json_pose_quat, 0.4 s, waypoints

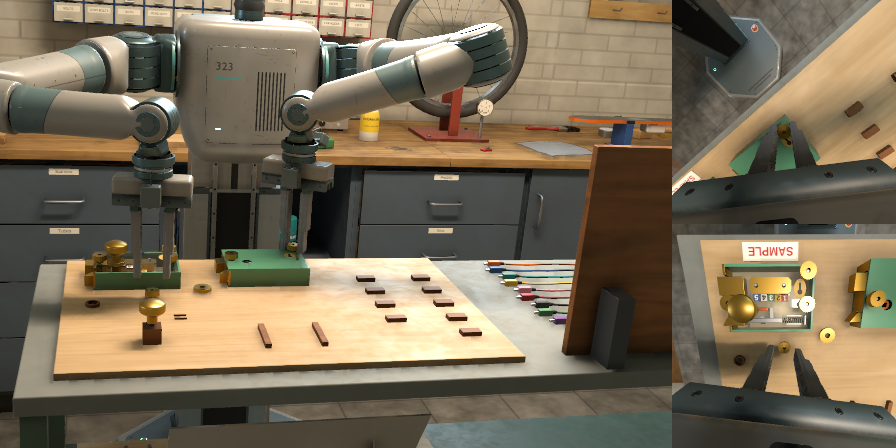R 530 -218 942, 0 0 -100, 15 99 0, 37. L 390 55 941, 0 0 -100, 53 85 0, 22. Base. Camera 2021 -292 1481, -93 24 -28, 23 97 7
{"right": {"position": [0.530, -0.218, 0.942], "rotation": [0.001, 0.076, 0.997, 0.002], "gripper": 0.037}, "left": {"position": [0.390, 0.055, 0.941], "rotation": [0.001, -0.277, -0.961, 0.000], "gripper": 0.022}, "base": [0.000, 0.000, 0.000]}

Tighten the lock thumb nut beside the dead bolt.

{"right": {"position": [0.531, -0.218, 0.943], "rotation": [0.002, 0.076, 0.997, 0.002]}, "left": {"position": [0.392, 0.056, 0.940], "rotation": [-0.001, -0.702, -0.712, 0.001], "gripper": 0.013}}
